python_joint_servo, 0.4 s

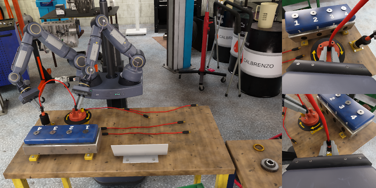R joints 51 27 14 99 28 54 -120, 443 -354 133, 36 61 -71, 87 -50 0, 13. L joints -83 61 -43 112 -7 -5 42, 438 -142 133, 66 -28 -70, -38 -92 1, 13. Torso joints 535. Base. Camera 1620 276 865, -87 -3 -49, -1 100 -5
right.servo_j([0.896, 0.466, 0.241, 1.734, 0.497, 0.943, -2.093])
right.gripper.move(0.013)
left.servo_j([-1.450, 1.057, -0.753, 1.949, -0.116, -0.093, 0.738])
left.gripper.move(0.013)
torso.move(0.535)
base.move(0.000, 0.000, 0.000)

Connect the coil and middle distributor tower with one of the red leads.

right.servo_j([0.880, 0.482, 0.228, 1.741, 0.468, 0.907, -2.080])
right.gripper.move(0.000)
left.servo_j([-1.414, 1.064, -0.715, 1.935, -0.125, -0.068, 0.735])
left.gripper.move(0.000)
torso.move(0.532)
